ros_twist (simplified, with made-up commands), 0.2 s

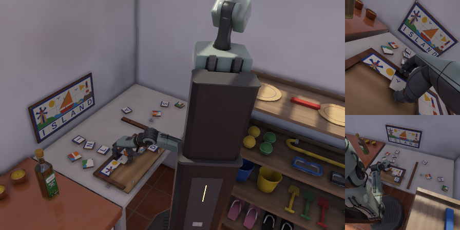R 145 398 40, 7 14 -99, 47 87 16, 62, tips 19 14 149, 31 95 150, 8 96 150, -14 51 69. Base. Camera -954 224 1145, 81 -6 -59, -1 -100 8

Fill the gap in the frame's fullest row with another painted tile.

twist: {linear: {x: 0.024, y: 0.039, z: 0.005}, angular: {x: 0.14, y: -0.09, z: 0.00}}
gripper: {position: 0.062}
thumb: {thumb_x: 0.005, thumb_y: 0.008, thumb_z: 0.000}
index: {index_x: 0.000, index_y: 0.000, index_z: 0.000}
middle: {middle_x: 0.000, middle_y: 0.000, middle_z: 0.000}
ring: {ring_x: 0.000, ring_y: -0.003, ring_z: 0.019}
cmd_vel: {linear: {x: 0.000, y: 0.000}, angular: {z: 0.00}}
